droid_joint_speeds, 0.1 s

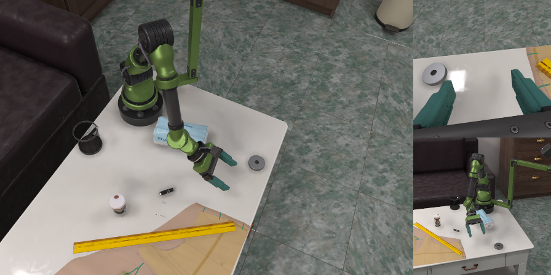R joints -13 25 -4 132 -47 -47 -142, 409 183 81, 51 63 -59, 78 -63 0, 84. Camera 818 -145 1091, -47 26 -84, 36 93 8

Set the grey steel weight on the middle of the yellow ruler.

[-0.52, -0.15, 0.23, 0.09, 0.59, 0.29, -0.29, 0.11]
